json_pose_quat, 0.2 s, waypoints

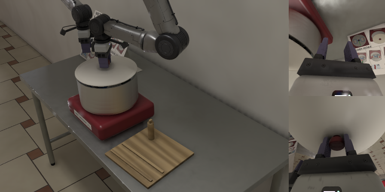R 83 -66 288, 0 0 -100, -95 -30 0, 39. L 225 123 264, 0 0 -100, 89 45 0, 48. Base. Camera -1054 -811 987, 75 37 -55, 42 -91 -4
{"right": {"position": [0.083, -0.066, 0.288], "rotation": [0.000, -0.806, 0.592, -0.002], "gripper": 0.039}, "left": {"position": [0.225, 0.123, 0.264], "rotation": [0.001, -0.524, -0.851, 0.001], "gripper": 0.048}, "base": [0.000, 0.000, 0.000]}

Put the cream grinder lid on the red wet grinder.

{"right": {"position": [0.083, -0.066, 0.277], "gripper": 0.001}, "left": {"position": [0.225, 0.122, 0.264]}}
